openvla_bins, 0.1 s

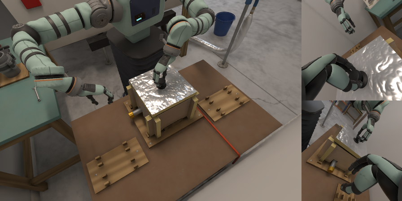R -188 3 606, 6 58 81, 98 -20 6, 36, tips 12 15 105, 18 64 105, 3 64 105. L 44 -86 652, 8 60 79, 63 -65 43, 29, tips 14 -20 105, 18 -62 106, 3 -62 107. Base. Camera 725, -6 -58 -81

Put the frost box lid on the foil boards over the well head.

128 128 128 128 128 128 115 128 128 128 128 128 128 128 128 128 128 130 130 128 128 128 45 128 128 128 128 128 128 128 128 128 128 128 128
